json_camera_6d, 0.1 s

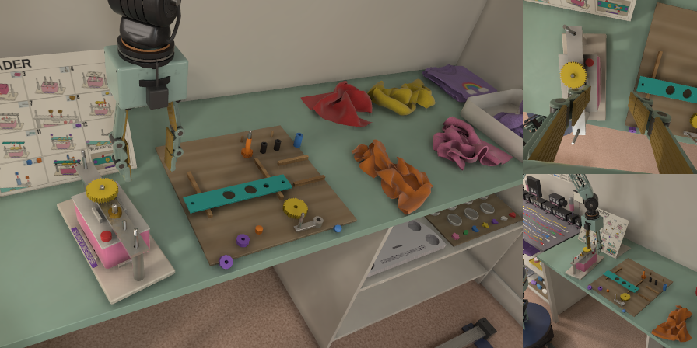R -227 -22 865, -16 74 66, 85 -23 47, 78. Base. Camera 780, 14 -74 -66
{"arm": {"position": [-0.227, -0.022, 0.865], "rotation": [-0.496, -0.635, 0.592, 0.853, -0.231, 0.467], "gripper": 0.078}, "base": [0.000, 0.000, 0.000]}

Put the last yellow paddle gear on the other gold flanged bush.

{"arm": {"position": [-0.163, -0.028, 0.883], "rotation": [-0.404, -0.656, 0.637, 0.903, -0.173, 0.394], "gripper": 0.078}, "base": [0.000, 0.000, 0.000]}
